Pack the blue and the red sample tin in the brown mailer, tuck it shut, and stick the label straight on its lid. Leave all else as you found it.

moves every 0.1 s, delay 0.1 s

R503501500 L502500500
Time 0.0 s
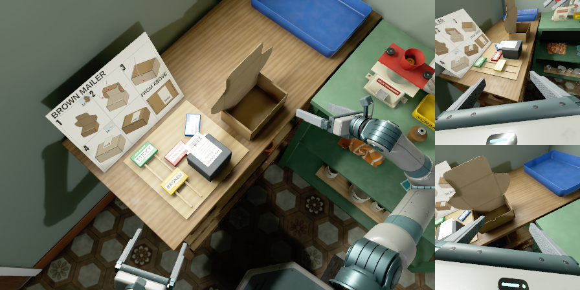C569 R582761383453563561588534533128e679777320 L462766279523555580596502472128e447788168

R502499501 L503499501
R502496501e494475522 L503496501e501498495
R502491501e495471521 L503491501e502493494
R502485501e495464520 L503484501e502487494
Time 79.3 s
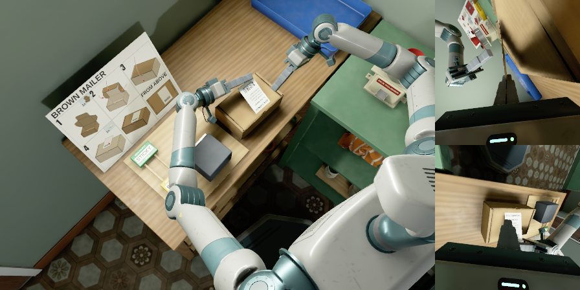C569 R552775411454583469445446436000e663735398 L532776424583516553466590526000e481757303

L500508501495499497500
L499508501496500497500
L499508501496500496500
L500508501496500497500
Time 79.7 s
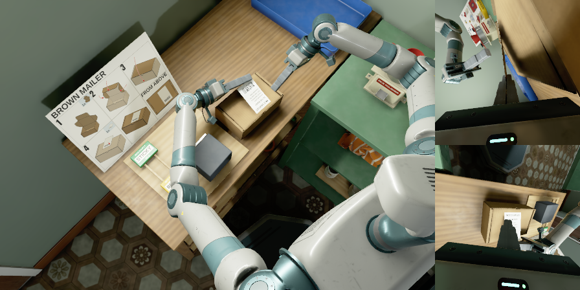C569 R552775410454583469445446436000e662735398 L532778425584516552470593520000e482757304

L501508500496500497500
L501507500496499497500
L500507500496499497500
L501507499496500497500
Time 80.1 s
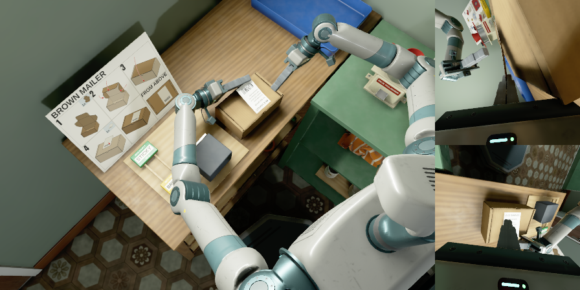C569 R552775411454583469445446436000e662735398 L531781425584514552474595516000e484757306

hold
L502502499
hold
L501499499
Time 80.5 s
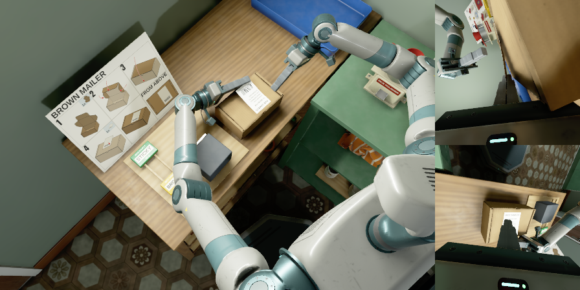C569 R552775411454583469445446436000e662735398 L531783425585514551476596513000e485757307

hold
hold
hold
R494504494
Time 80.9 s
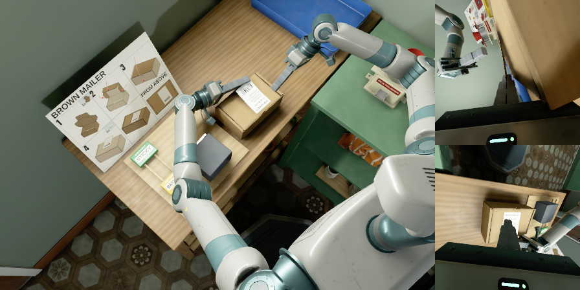C569 R552775411454583469445446436000e662735398 L531783425585514551476596513000e485756307

R487509488
R478513481
R475515479
R474516478
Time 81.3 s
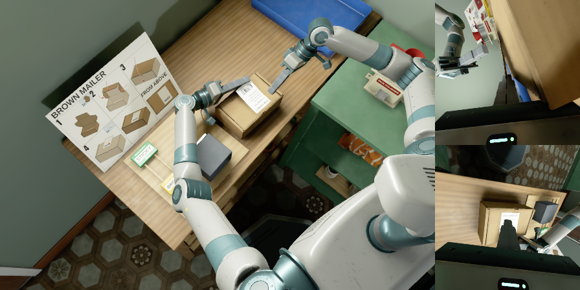C569 R549777408454583469445446436000e660737398 L531783425585514551476596513000e485756307

R476516479
R482517484
R489518490
R496518496
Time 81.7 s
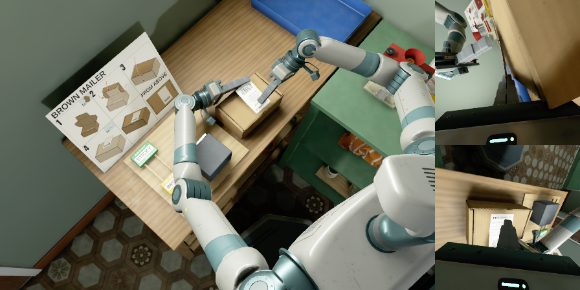C569 R540782401454583469445446436000e653742398 L530783425585514551476596513000e485756307

R500515498
R501510499
hold
hold
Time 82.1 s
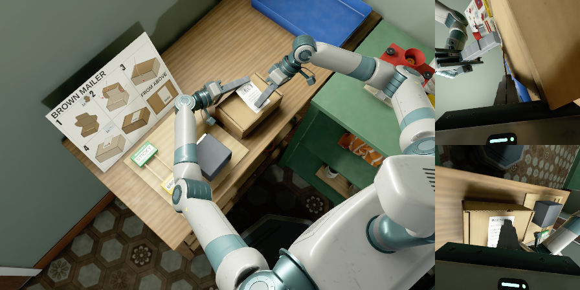C569 R538786400454583469445446436000e652745396 L531783425585513551477596513000e486756307

hold
R502500499
R502495500
R499491504
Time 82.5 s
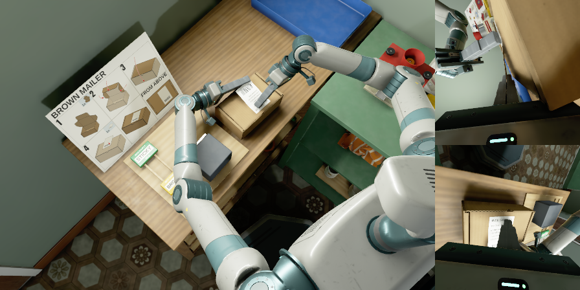C569 R538786400454583469445446436000e652745397 L531783425585513551477596514000e486756307

R496489509
R494489513
R494492514
R496495511
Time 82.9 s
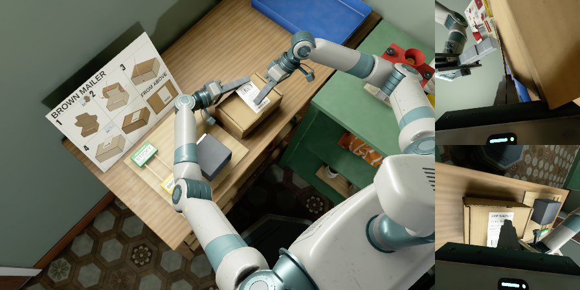C569 R537784402454583469445446436000e650743398 L531783425585514551476596513000e485756307

hold
hold
hold
R505506496
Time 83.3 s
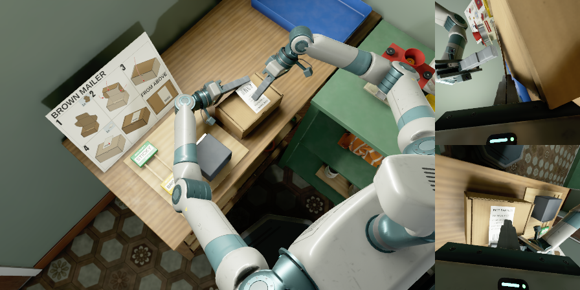C569 R536782405454583469445446436000e648743399 L531783425585514551476596513000e485756307

R507512494
R507516494
R505515497
R503510499
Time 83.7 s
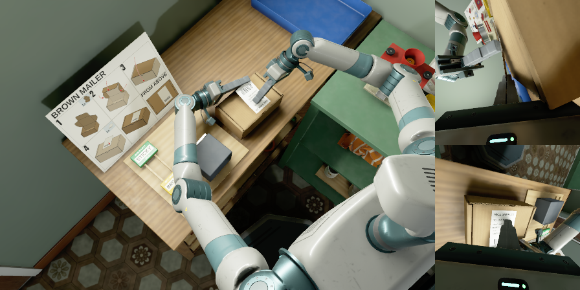C569 R537786403454583469445446436000e650744398 L531783425585514551476596513000e485756307

L502499499500500500512
L502499499
L502498499
hold
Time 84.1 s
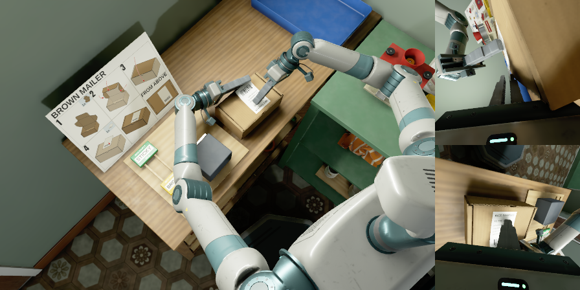C569 R537786403453583469445445436000e650744397 L531783425585513551477596513012e486756307

L500498500
L497498503
L495497506
L492496509
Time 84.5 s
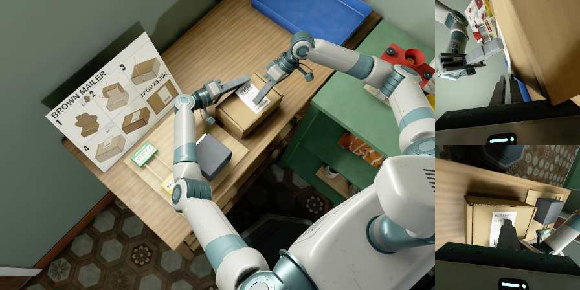C569 R537786403453583469445445436000e650744397 L530782426585514551477596513012e485756307

L491494510
L490492511
L491491510
L493493507
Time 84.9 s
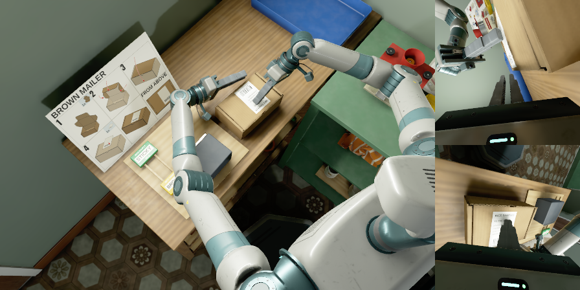C569 R537786403453583469445445436000e650744397 L526780430585513551477596513012e487751312

hold
L501498499
hold
hold
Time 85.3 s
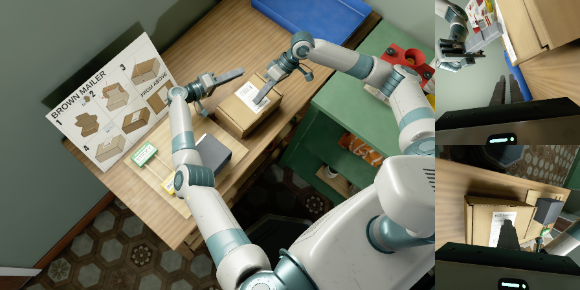C569 R537786403453583469445445437000e650744397 L525779431585513551477596513012e487748316

hold
R502499500
R501495501
R496493506
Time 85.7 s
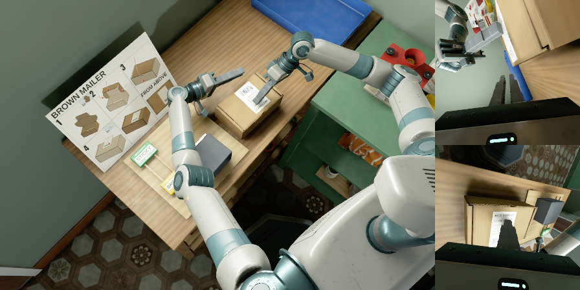C569 R537786403454583469445446437000e650744397 L525779431585514551477596513012e487748316

R489494511
R484496516
R482499516
R488505512
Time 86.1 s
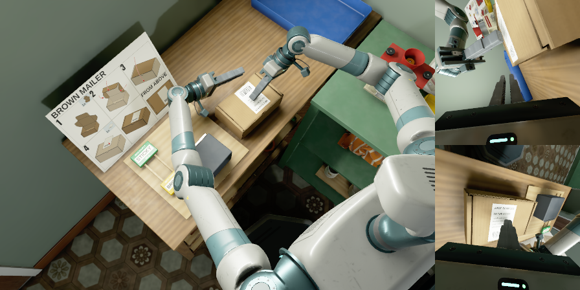C569 R533785407454583469445446436000e646744399 L525779432585514551477596513012e487748315

R494510506
R500511502
R502505500
R502500500
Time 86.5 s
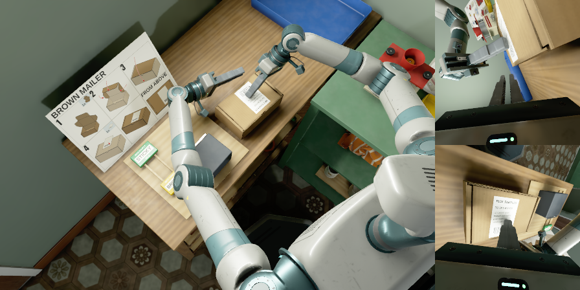C569 R530786409454583469445446436000e642744399 L525779431585514551477596513012e487748315

R501495501
R495493507
R488494514
R483496519
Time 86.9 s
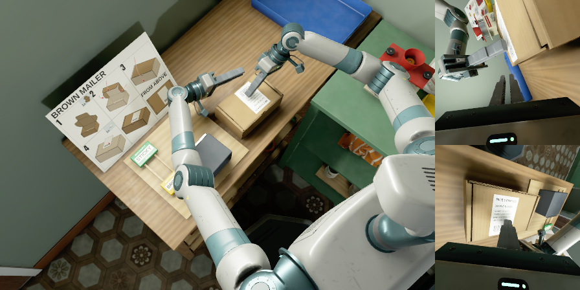C569 R529785411454583469445446436000e641744400 L525779432585514551477596513012e487748315

R482499519
R487504514
R494509507
R500509503
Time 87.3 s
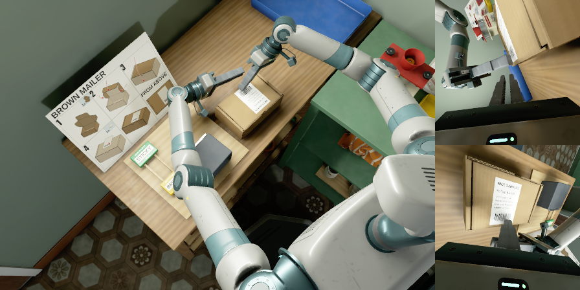C569 R523785417454583469445446436000e633742402 L524779432585513551477596513012e487748315

hold
hold
hold
hold
hold
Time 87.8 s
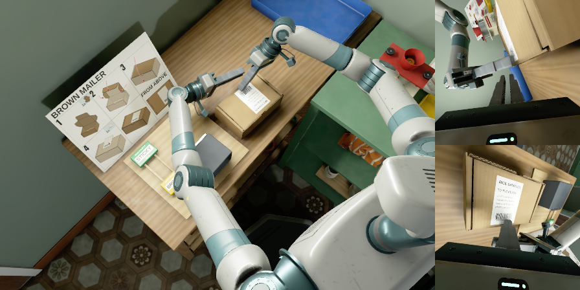C569 R523786417454583469445445436000e632743401 L525779431585514551477596513012e487748315

R502499500
R503495499
R509494492
R515496486
R515504485
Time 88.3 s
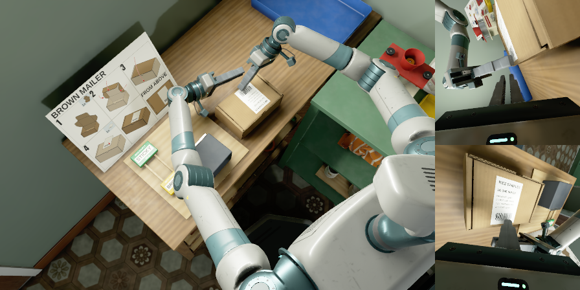C569 R524785417454583469445446436000e633743401 L524779432585514551477596513012e487748315

R510511491
R504511496
R501506500
R501500500
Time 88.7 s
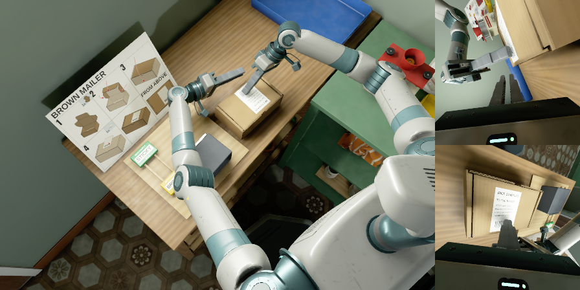C569 R527786413454583469445446436000e638744400 L525779431585514551476596513012e487748315

R502495498
R508494492
R516495484
R522498478
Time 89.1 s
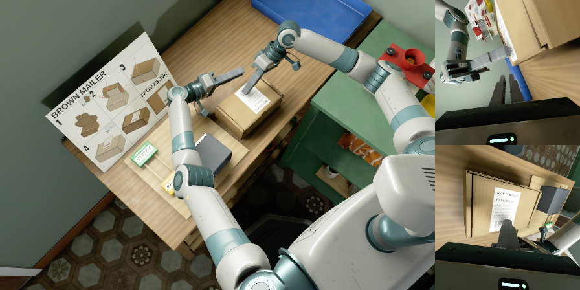C569 R527785412454583469445446436000e638743400 L524779432585513551477596513012e487748315

R523501477
R517507484
R510512492
R504511497
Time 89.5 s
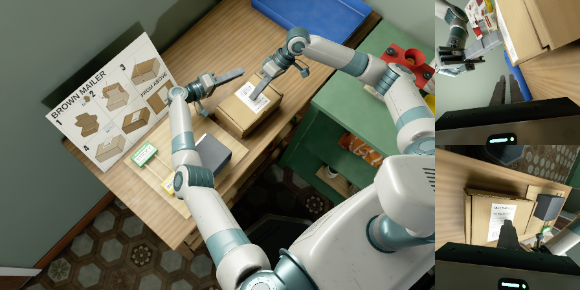C569 R535786405454583470445446436000e647745398 L525779431585514551477596513012e487748315

hold
R502500499
R503495498
R510494491
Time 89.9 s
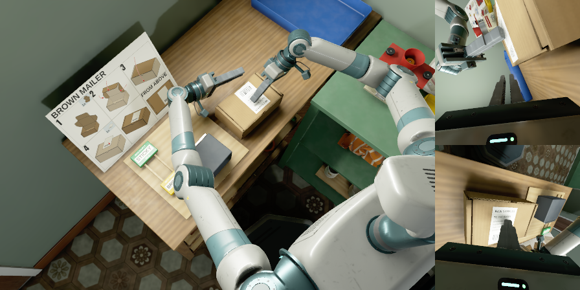C569 R535786405454583469445446436000e647745398 L525779431585513551477596513012e487748315

R516496484e510497499
R516504485
R510511491
R504512497
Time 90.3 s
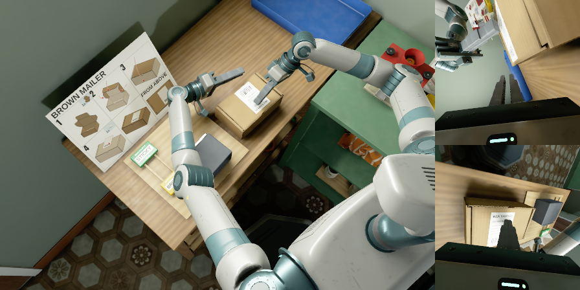C569 R539786401454583469445446436000e652744397 L525779431585514551477596513012e487748315

hold
hold
hold
L499498498497498503500
